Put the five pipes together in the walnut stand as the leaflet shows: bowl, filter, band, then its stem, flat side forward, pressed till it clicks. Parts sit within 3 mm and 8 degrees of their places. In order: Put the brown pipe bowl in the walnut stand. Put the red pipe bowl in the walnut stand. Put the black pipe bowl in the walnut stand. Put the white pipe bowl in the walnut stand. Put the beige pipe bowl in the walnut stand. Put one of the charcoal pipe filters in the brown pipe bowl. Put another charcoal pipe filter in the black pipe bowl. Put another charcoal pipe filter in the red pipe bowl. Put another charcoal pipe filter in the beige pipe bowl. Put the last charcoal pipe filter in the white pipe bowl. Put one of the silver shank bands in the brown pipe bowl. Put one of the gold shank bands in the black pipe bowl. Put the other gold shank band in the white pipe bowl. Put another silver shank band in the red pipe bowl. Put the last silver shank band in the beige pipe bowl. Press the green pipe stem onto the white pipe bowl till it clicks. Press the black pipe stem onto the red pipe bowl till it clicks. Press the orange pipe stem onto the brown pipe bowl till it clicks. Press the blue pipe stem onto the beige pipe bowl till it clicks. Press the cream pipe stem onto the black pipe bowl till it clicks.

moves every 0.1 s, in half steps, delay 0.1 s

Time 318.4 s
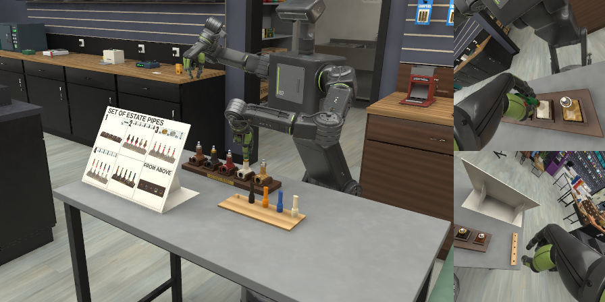C519 R466570687500600500417500444006t515532624i515562625m507544574r490540566l479539559e483554769 L519628610503600506478506403010t515466624i524442625m506440625r490457556l478458551e579589561

L502506500t501485495
L504508498
L504506498t501484494m500509496
Lt502483494i498509497
L502500498
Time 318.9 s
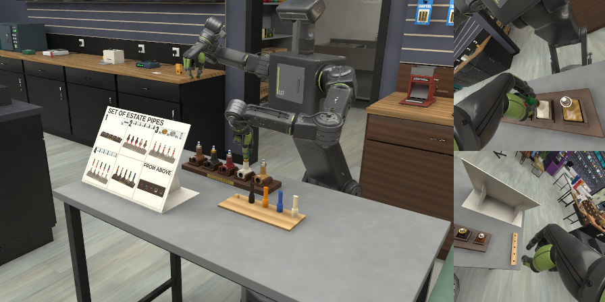C519 R467570687500600500417500444006t515532624i515562625m507544574r490540566l479539559e482554769 L519628610502600506479506403010t515466624i524442625m506440625r490457556l478458551e579589561

L502494498t502482494m500510496
L504490498t502481493i497510496
L504488500
Lt501482494m499509496
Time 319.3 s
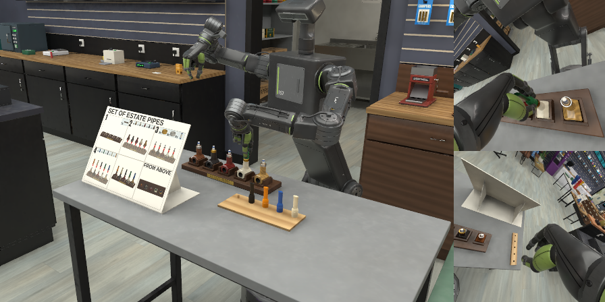C519 R466570687500600500417500444006t515532624i515562625m507544574r490540566l479539559e482554769 L519627610502600506479506403010t515466624i524441625m507440625r490457556l478458551e579589561

hold
hold
Li499509497
hold
hold
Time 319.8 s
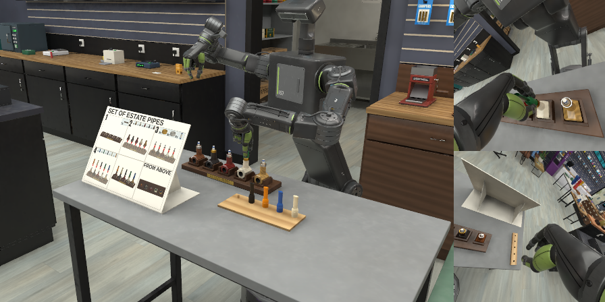C519 R467570687500600500417500444006t515532624i515562625m507544574r490540566l479539559e483554769 L519627610502600506479506403010t514466624i523441625m506440625r490457556l478458551e579588561

L502502500
L502506500t501488496i498507498m500507497
L502506500t500496499i499502499m500502499
Lt500501500i500499500m500499500
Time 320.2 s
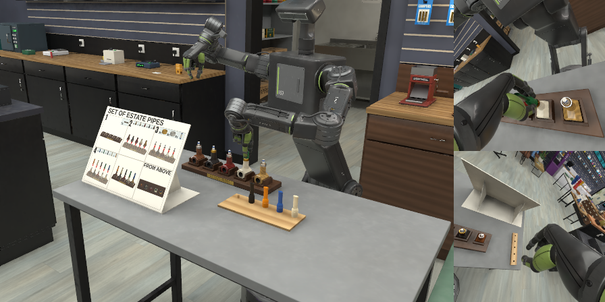C519 R466570687500600500417500444006t515532624i515562625m507544574r490540566l479539559e483554769 L519627610503600506478506403010t515466624i524441625m506440625r490457556l478458551e579589561

Lt500503500i500497500m500497500
Lt500505500i500495500m500495500
Lt500507500i500492500m500494500r500502503l501502502
Lt500505500r500503504l500501503
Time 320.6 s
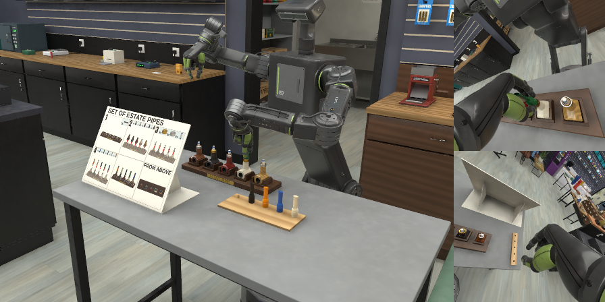C519 R466570687500600500417500444006t515532624i515562625m507544574r490540566l479539559e483554769 L519628610503600506479506403017t514469624i524438626m506437625r490457556l478458551e579589562

Lt501502500i500496500r500502506l500501504
Li500499500r500501504l500501503
Li500501500l501502504
Lm501501500r500500502
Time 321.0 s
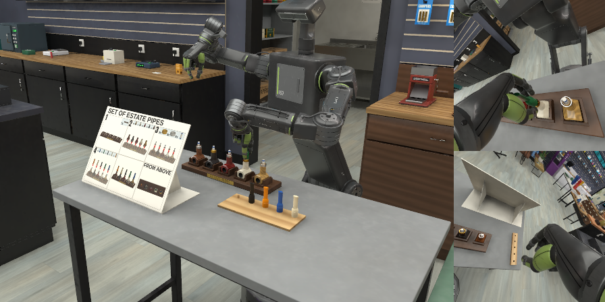C519 R466570687500600500417500444006t515532624i515562625m507544574r490540566l479539559e483554769 L519628610502600506479506403026t515474624i524432626m506432625r490460562l478459555e579589562

Lr500500502l501501504
Lr500500502l500500502
L504494500t500504501i500496500m500496500r500500502
L504470500r500500502l500500501
